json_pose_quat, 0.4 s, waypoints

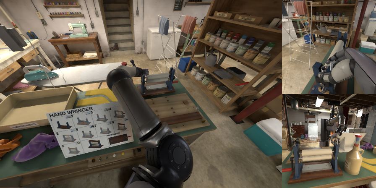R 473 -658 230, 54 -52 -67, -69 -72 -1, 17, tips 13 19 105, 13 60 106, 5 37 63, -8 34 55. Base. Head -56 46. Camera 95 -68 682, 39 -58 -72, -83 -56 0
{"arm": {"position": [0.473, -0.658, 0.230], "rotation": [0.151, 0.846, -0.343, 0.380], "gripper": 0.017, "thumb": [0.013, 0.019, 0.105], "index": [0.013, 0.060, 0.106], "middle": [0.005, 0.037, 0.063], "ring": [-0.008, 0.034, 0.055]}, "base": [0.000, 0.000, 0.000], "head": [-0.973, 0.797]}

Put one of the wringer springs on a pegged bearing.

{"arm": {"position": [0.467, -0.650, 0.241], "rotation": [0.152, 0.849, -0.338, 0.378], "index": [0.012, 0.060, 0.106], "middle": [0.004, 0.037, 0.065], "ring": [-0.008, 0.033, 0.055]}}
